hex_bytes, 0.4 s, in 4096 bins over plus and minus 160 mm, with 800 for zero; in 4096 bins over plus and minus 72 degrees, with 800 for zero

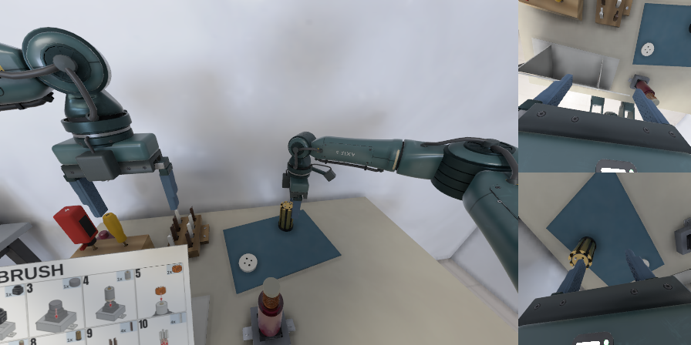R 113 370 434, -1 100 0, -10 0 -99, 72. L -214 198 236, 0 100 0, 99 0 15, 110. Base. Head -9 29. Camera 530, 0 49 87, 100 0 0

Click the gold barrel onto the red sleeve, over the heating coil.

7625338BA80080490157E800800800800800800000800800800800800
